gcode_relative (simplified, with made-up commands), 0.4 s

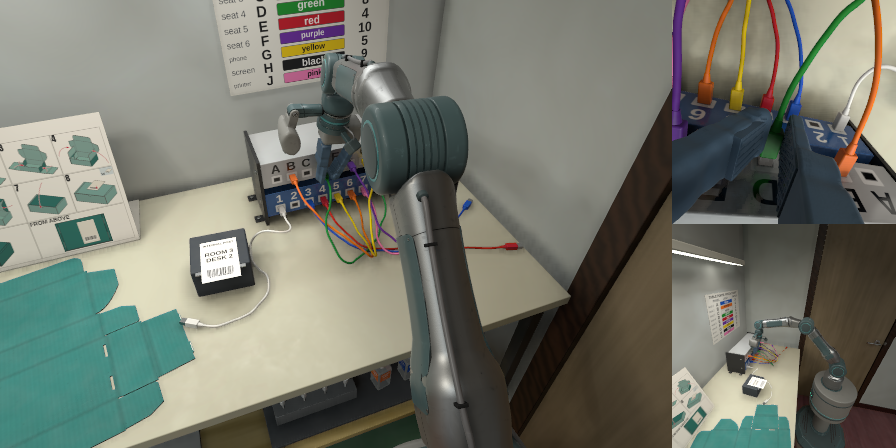R 718 31 137, 10 17 -98, -12 98 16, 12. Base. Camera -94 175 724, 73 -15 -67, -22 -97 -2

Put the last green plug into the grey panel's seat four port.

G91 G1 X13.7 Y1.6 Z-0.3 A0.2 B-1.0 C-0.5 S6.6
M100 (base) -0.3 0.0 0.0
